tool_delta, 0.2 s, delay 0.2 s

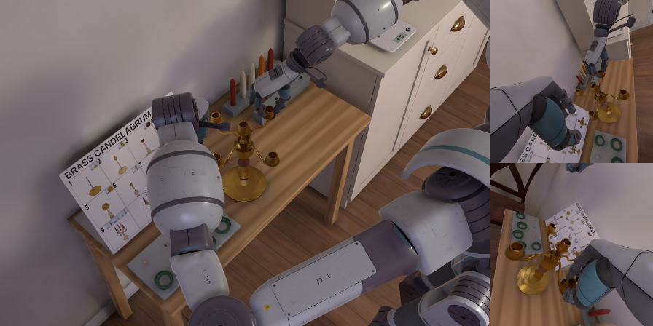R 63 1224 1136, -2 100 8, -99 -1 -17, 18, tips 21 36 153, 30 76 155, 6 73 154. L -118 1074 894, 1 100 0, -3 0 -100, 37, tips 21 -29 153, 30 -86 154, 6 -87 154. Base. Camera 1485, 0 79 61, 100 1 0

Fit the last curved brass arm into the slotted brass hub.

R495501506501507500485t503527491i499482493m501492497 L500500500500500500499t500500500m500499500 B500500500
